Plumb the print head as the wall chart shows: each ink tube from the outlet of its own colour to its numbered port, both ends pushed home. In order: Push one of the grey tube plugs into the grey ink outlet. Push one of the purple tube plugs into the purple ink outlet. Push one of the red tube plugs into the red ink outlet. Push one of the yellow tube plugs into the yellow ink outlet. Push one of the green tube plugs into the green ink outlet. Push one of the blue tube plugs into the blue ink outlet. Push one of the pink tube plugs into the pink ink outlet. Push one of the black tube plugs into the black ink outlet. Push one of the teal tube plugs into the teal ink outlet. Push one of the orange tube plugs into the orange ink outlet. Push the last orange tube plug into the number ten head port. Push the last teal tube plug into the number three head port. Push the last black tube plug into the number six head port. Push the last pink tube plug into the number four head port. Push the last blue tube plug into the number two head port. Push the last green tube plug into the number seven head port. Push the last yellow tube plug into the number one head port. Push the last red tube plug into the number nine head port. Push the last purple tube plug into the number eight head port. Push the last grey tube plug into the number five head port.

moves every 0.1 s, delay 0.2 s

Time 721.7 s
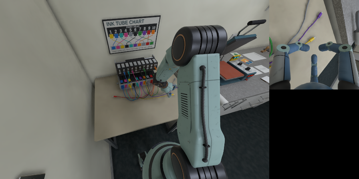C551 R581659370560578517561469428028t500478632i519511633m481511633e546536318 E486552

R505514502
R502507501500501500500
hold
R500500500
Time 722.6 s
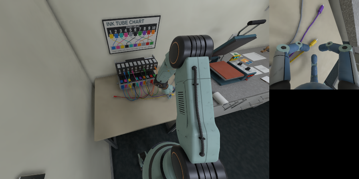C551 R585667372560579512556469423028t500478632i519511633m481511633e548542323 E486552

R507512502t500500501i500500501m500500501
R503511501m498501502
R500509500
R500507500
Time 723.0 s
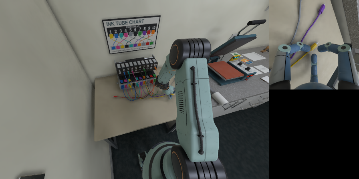C551 R588672373560579512556469423023t500480632i517510632m483510632e549546326 E486552

R500506500t500499500
hold
hold
Rt500504501i496497500m503497500
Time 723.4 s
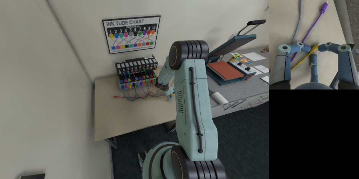C551 R588674373560579513556470423023t500481631i517510633m483511632e550547327 E486552

hold
Ri495497500m503497500
Rt500504501i495498500m503497500
Ri495498500m503497501
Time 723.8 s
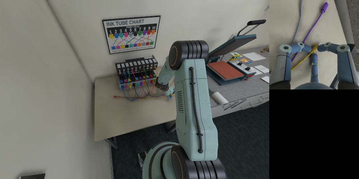C551 R588674373560579513556470423015t500485632i514508633m486509632e550547327 E486552

Rt500503501i495497500m503497501
Rt500504500i495497499m503497500
Rt500501499i497498498m502497498
Rt500503498i494496496m505496496
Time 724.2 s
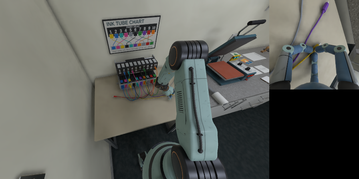C551 R588674373560579513556470423009t500488633i510506634m489508633e550547327 E486552

Rt500504498
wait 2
R501500500
R501497500
R501494500
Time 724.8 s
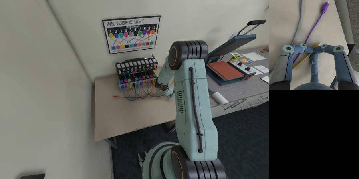C551 R588674373560579513556469423005t500489632i507504631m490507632e549547327 E486552

R501492500t500504497i497498498m506496496
R500492500i497498498m506495496
R500493500t500505497i496498498
R500496500t500505497i495498497m506495495
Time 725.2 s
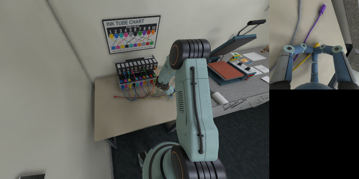C551 R588671373560579513556469423002t500490632i505503630m492507632e549545325 E486552

Rt500506496i495497496m507494494
Rt500507496i494497496m508494494
Rt500507495i493496495m509493493
R500500498
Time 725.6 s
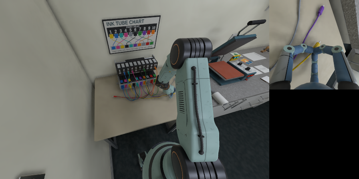C551 R588670373560579512556469423001t500490632i505503630m492506632e549544325 E486552

R499499490
R497498480500499500500
R496496470500496500500
R494495462500493499500
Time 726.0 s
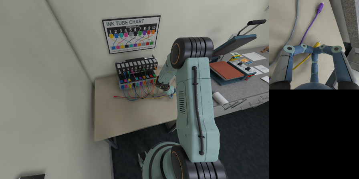C551 R587669367560579513558469424001t500490632i505502630m492506632e549542323 E486552

R486490458500489499500
R478483460500485499500
R468476470500483499500t500509494i492495493m511492491
R461471483500482499500t500510493i490495492m512491490
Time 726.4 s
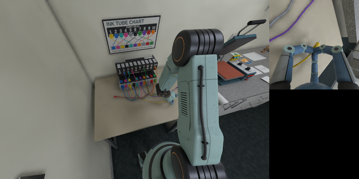C551 R581664352558578524568469434001t500490632i505502630m492506632e546533314 E486552

R458469494500482499500t500511493i489494491m513491489
R457468501501482499500
R457469505501483499500t500511492
R456469508500482499500m514490488
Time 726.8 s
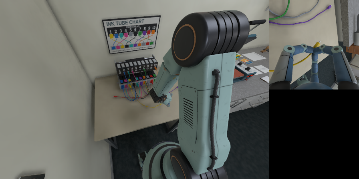C551 R564651348551576540583468455001t500490633i504503630m492507632e539521298 E486552

R455471510500482499500
R455474512501482499500
R453478515501482500500
R453482517501483500500
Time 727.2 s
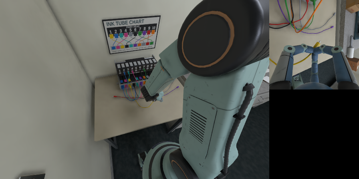C551 R544639352540575553592467479001t500490633i504503630m492507633e537514285 E486552

R452485519501482500500
R452488520502482500500
R452492522502482500500
R453496523501482500500
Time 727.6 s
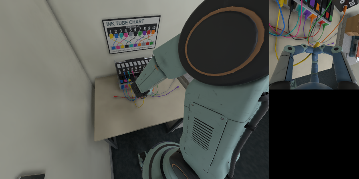C551 R520631361523574564594466506001t500490633i505503630m492507633e534514282 E486552

R453499525501481500500
R454501526502482501500
R454503527502482501500
R455503527501482500500
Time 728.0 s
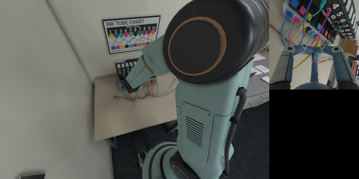C551 R501631371507572569590465527001t500490633i505503630m492507633e529517287 E486552

R459504527501484500500
R463504527501487501500
R470504525501492501500
R477504523501495501500
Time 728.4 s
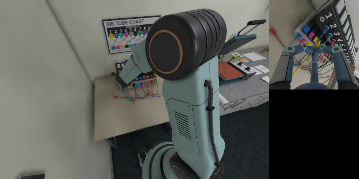C551 R482632382491572569581464547001t500490633i505503630m492507633e523523294 E486552

R485505518
R493504513
R497502508t500509493i490494492m512491490
R499500503t500508494i492495494m510492492
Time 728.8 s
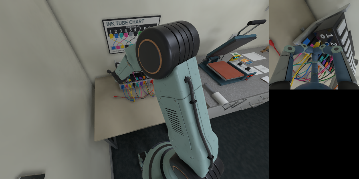C551 R475634390488571569579465550001t500490633i505503630m492507633e519528299 E486552

hold
R500500501
hold
hold
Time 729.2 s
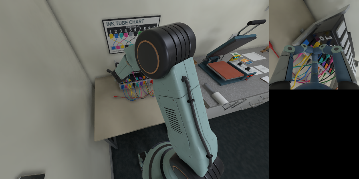C551 R475634391488571569579465550001t500490633i505503631m492507633e519528300 E486552

hold
R500501501502501500500
R500502502503502501500
R499502504502501501500
R499500505
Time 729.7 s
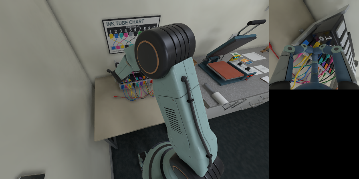C551 R475635392488569571580464548001t500490633i505503631m492507633e518529300 E486552

R499499506
R499500506
R498501507
R498500508
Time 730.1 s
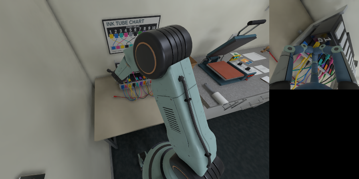C551 R474634394488569572580464548001t500490633i505503631m492507633e518530302 E486552

R498500509t500509494i491495493m511491491
R498500510t500510493i490494492m513491489
R498500511t500512492i489494491m514490488
R498500512
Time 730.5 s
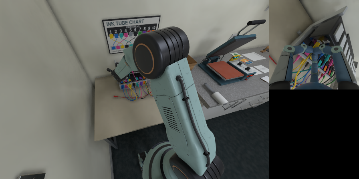C551 R473635396488569571580464548001t500490633i504502630m492506633e517531303 E486552

hold
hold
R499501505
R500501502
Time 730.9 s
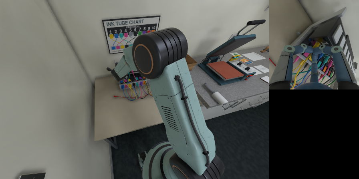C551 R473634398488569571580464548001t500490632i504502630m492506633e517532304 E486552

R501501500
R501501498
hold
R501501499
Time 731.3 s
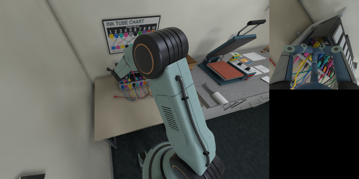C551 R473634397488569572580464548001t500490633i504502631m492506633e517531303 E486552

hold
hold
R501500499
hold
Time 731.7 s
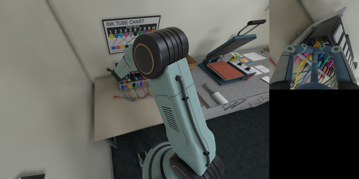C551 R474635396488569572580464548001t500490633i504503631m492506633e517531303 E486552

Ri488493490m514490487
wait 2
Rt500508494i493496494m510492491
Rt500501497i501501499m502497496
Rt500496499i507504501m496501499
Rt500495500i508505502m495501500
Rm494502500
Rm495502500
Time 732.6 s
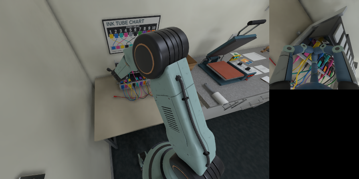C551 R474635396488569572580464548009t500487632i511506632m489507632e517531303 E486552

Rm496501500
Rm497501501
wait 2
R501493496t500498500i502501500m498502501
R501486491t500495500i505503500m494504501
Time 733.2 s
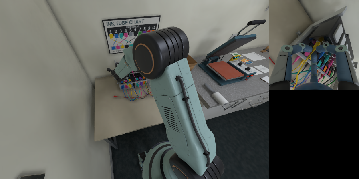C551 R474635396488569572580464548015t500485633i513507633m485508632e517531302 E486552

R502482484500499500500
R502482477499496500500t500495500i505503500m497502500
R500490469498491499500
R499501462497487499500
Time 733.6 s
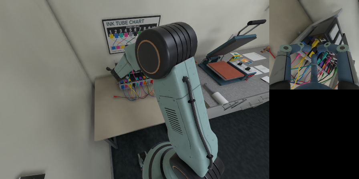C551 R474629391487569572580464549025t500481633i517510633m481511633e521525296 E486552

R499513461496484499500
R498521464496483499500
R495530472496483498500
R492537480496483498500
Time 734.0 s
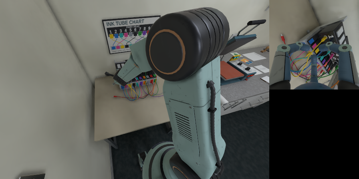C551 R473630375474572565567465565028t500478633i519511633m481511633e525520291 E486552

R490541489496483498500
R489541496497484498500
R490539500497485498500
R491535501497486499500
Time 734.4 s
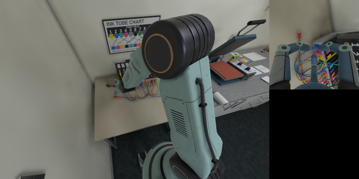C551 R469649367461576551545467583028t500478633i519511633m481511633e520527300 E486552

R493530501498488499500
R495526501499491499500
R495519502500495499500
R496513502500497500500
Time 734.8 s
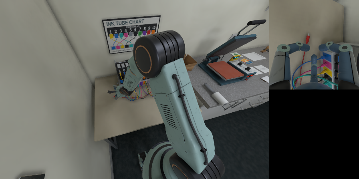C551 R466661367455579542530469590028t500478633i519511633m481511633e517537309 E486552

R498507501
R500503500
hold
hold
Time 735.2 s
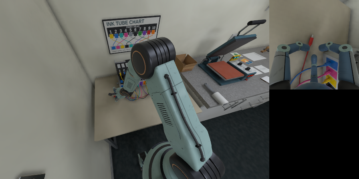C551 R464667368453579540526469591028t500478633i519511633m481511633e515540311 E486552

hold
R495504503t500501500i499499500m502499500
R491509505
R492512504500499500500
R494512503
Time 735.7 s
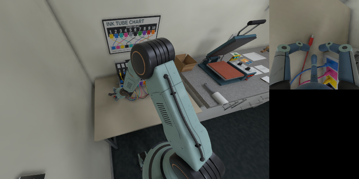C551 R463668369453579540526469591027t500479633i519511633m481511633e514542313 E486552

R497511502
R499509500
R500507500
R500505500m500500499
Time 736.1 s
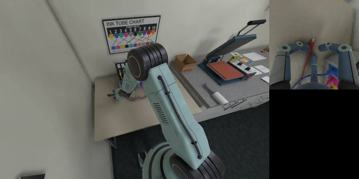C551 R461673370453579540526469592025t500479633i518510633m482510633e512546315 E486552

hold
hold
Rm499499500
Rt500498501
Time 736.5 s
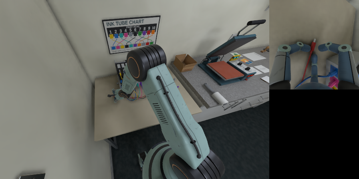C551 R460674370453579539526470592024t500481632i518510633m483511632e512547315 E486552

Rt500504501i496498500m503496501
R501504501m503497501
Ri495498500
Rt500504500i495497500m504496500
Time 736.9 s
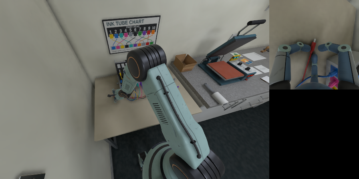C551 R461674370453579539526470592019t500483632i516509633m485510633e512547315 E486552

Rt500504500m504496500
Rt500504500i496497500m504496500
Rt500504500i495497500m504496500
Rt500499500i498499500m504496500
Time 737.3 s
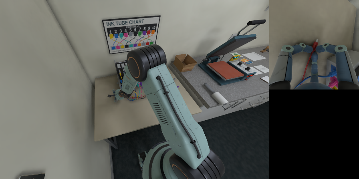C551 R461674370453579539526469592009t500488632i511506633m490507633e512547315 E486552

Rt500502498i496498497m503497497
Rt500504498i494497496m505496496
hold
Rm505496496
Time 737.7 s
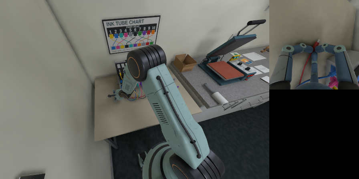C551 R461674370453579540526469592006t500488632i510505632m491506633e512547315 E486552

Rt500505497i495497497m506495495
Ri494496497
Rt500506497i494496497m507494494
Rt500506496i494496496m508494493
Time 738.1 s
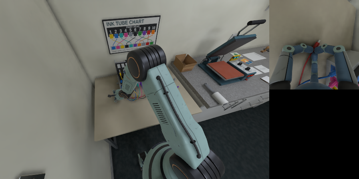C551 R461674370453578540526469592004t500489632i507505630m491506633e512547315 E486552

R500501500
R500498500t500506496i494497496m508494493
R500495501t500507496m509493493
R500492501i493496496m509493492
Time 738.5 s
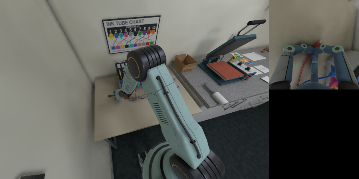C551 R461674370453579540526469592001t500490632i506503630m492506632e512547315 E486552

R500491500
R499492500t500507495m510493492
R499494500i493496495
R500497500
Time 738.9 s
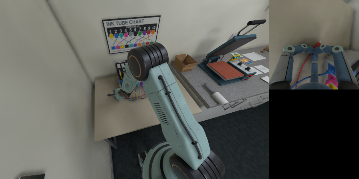C551 R461670370453579540526469592001t500491632i505503630m492506633e513544314 E486552

hold
hold
R505499491499502498500
R511499482499504496500
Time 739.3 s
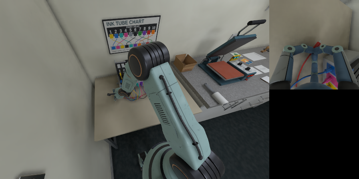C551 R461670370453579540526469592001t500491632i505503630m492506633e513544313 E486552

R516498473500506494500
R519498466500509493500
R523498459499511491500t500509494i491495494m511492490
R526498456498513490500i490495493m513491489
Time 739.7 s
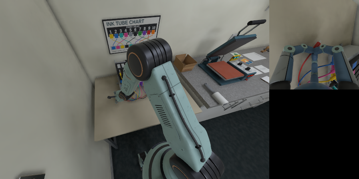C551 R468669359463582543532467589001t500491632i505503630m493506633e512538307 E486552

R529496455499513491500t500511492i489494491m514490487
R531493457500512492500
R536487464501511494500
R539480475502510495500
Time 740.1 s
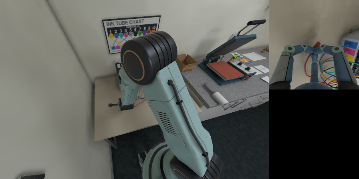C551 R483666338484586548545463582001t500491632i505503630m493506633e511530296 E486552

R540473493503509496500
R538468510503508496500
R534466523503507496500
R528466531504507497500
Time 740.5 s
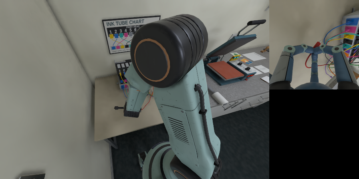C551 R498656336494585552551458575001t500491632i505503630m493506633e521520287 E486552

R526468536505507498500
R526470539505506498500
R527473541505506497500
R528475542506506497500
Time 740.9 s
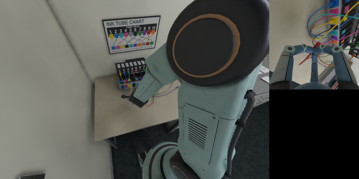C551 R511642350501582557557452567001t500491632i505503630m493506633e533514283 E486552

R528480542506505498500
R528485542506504498500
R530490544506504498500
R530494545506504498500
